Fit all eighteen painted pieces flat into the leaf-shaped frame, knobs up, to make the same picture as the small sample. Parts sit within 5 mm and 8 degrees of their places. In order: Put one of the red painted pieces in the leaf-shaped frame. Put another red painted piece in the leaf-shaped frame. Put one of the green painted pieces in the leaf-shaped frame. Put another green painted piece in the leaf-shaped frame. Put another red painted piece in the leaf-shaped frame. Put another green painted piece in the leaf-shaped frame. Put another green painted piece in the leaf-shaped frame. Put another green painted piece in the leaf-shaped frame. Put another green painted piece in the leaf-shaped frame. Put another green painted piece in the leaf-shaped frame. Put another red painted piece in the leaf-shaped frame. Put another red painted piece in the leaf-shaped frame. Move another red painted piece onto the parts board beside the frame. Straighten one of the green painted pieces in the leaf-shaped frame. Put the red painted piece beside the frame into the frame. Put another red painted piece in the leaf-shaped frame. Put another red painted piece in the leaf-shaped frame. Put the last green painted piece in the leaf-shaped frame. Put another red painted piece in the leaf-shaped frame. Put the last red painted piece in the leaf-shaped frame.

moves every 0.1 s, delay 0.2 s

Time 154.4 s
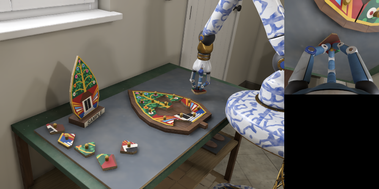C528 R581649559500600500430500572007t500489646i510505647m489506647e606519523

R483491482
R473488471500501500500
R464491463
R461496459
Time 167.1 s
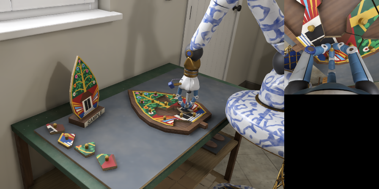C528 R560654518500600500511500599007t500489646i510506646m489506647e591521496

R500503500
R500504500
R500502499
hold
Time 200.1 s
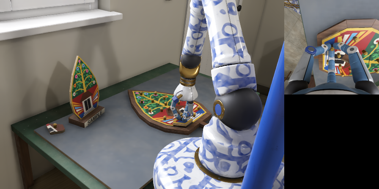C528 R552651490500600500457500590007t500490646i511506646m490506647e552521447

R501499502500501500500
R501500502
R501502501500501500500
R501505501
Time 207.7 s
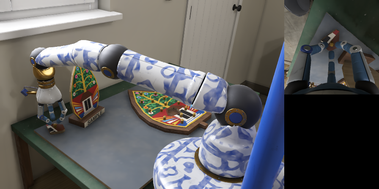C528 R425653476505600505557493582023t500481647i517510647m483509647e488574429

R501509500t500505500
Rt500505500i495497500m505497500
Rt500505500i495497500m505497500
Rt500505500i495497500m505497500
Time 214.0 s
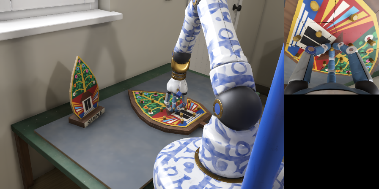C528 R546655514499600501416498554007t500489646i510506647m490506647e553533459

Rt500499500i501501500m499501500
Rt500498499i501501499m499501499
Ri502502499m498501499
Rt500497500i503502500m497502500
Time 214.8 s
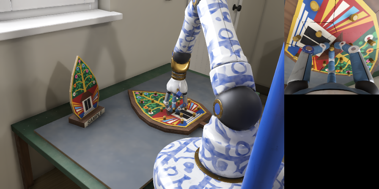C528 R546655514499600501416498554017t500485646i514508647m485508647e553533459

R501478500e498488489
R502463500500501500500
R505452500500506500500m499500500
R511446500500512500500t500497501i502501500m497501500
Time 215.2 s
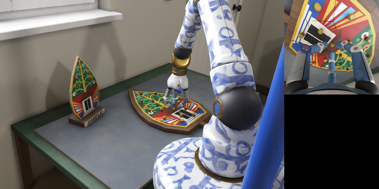C528 R546648514499600502416498554026t500479646i518511647m482511647e552530457

R521444500499522500500t500491501i507504500m492504500
R530447499498531499500t500490500i509505500m491505500
R534457499498535499500
R532470499499533499500
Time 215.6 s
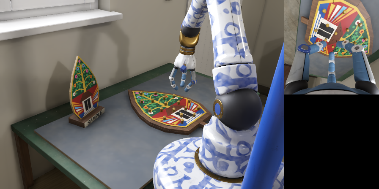C528 R553625513499600502432498573036t500473647i522513647m478513647e555520446

R523484499499524499500
R513494500499514499500
R506499500499506499500
R502500500500502500500
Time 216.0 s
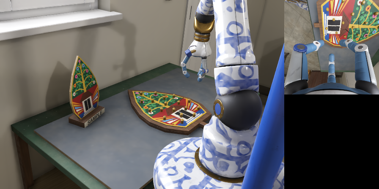C528 R565614512500600500467500594047t500469646i528516647m472516647e557516440

hold
hold
hold
hold
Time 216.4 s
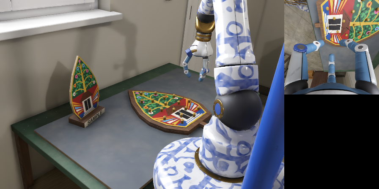C528 R565614512500600500471500596047t500469646i528516647m472516647e557516440

hold
hold
hold
hold
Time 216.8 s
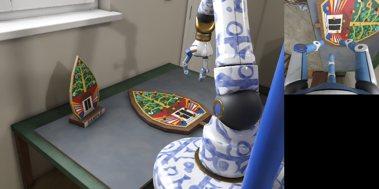C528 R565614512500600500470500596047t500469646i528516647m472516647e557516441

hold
hold
hold
hold
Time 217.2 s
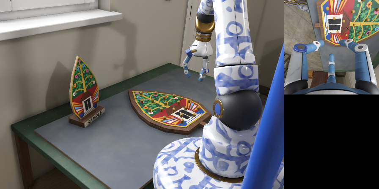C528 R565614512500600500470500596047t500469646i528516647m472516647e557516441

done
